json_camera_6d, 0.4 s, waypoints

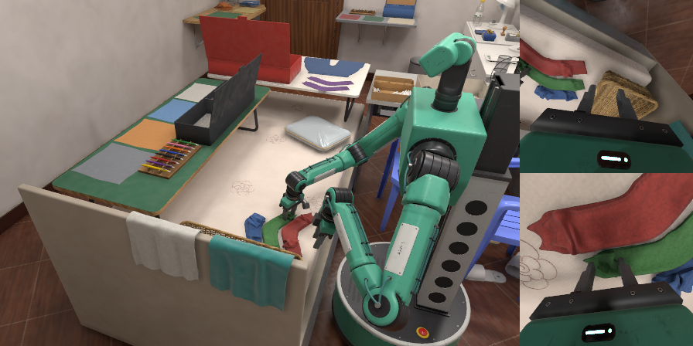R 134 195 1705, -10 76 64, -74 38 -56, 44. L 204 243 1328, -26 77 58, -10 58 -81, 40. Base. Camera 1150, 0 -82 -57
{"right": {"position": [0.134, 0.195, 1.705], "rotation": [0.669, 0.530, -0.521, -0.736, 0.377, -0.562], "gripper": 0.044}, "left": {"position": [0.204, 0.243, 1.328], "rotation": [0.961, 0.267, 0.076, -0.097, 0.579, -0.810], "gripper": 0.040}, "base": [0.000, 0.000, 0.000]}

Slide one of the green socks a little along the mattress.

{"right": {"position": [0.131, 0.198, 1.705], "rotation": [0.669, 0.537, -0.514, -0.736, 0.382, -0.559], "gripper": 0.038}, "left": {"position": [0.204, 0.243, 1.328], "rotation": [0.961, 0.267, 0.076, -0.097, 0.579, -0.810], "gripper": 0.040}, "base": [0.000, 0.000, 0.000]}
